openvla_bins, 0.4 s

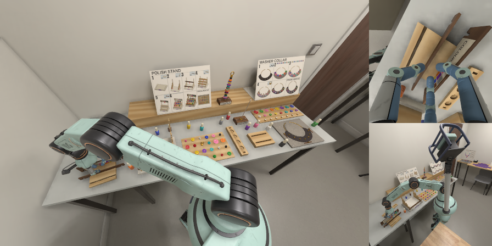R -487 248 695, 0 66 75, -36 -70 62, 27, tips 0 -22 146, 19 11 147, -18 10 147. Base. Head -43 49. Camera 1557, 0 -66 -75

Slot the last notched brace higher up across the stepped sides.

127 147 149 128 128 128 19 128 132 127 123 125 126 133 125 126 128 128 128 128 128
